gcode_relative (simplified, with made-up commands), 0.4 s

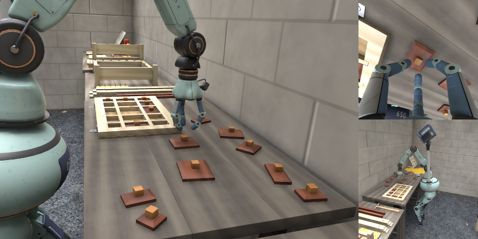R 423 77 69, 0 -1 -100, 0 -100 1, 34, tips 0 -25 147, 22 13 146, -22 13 146. Base. Camera 125 -785 388, 29 90 -32, 96 -29 4

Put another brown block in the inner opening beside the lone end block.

G91 G1 X-1.1 Y1.4 Z-34.3 A0.4 B-0.2 C0.0 S33.9
M100 (thumb) 0.0 1.2 -0.1
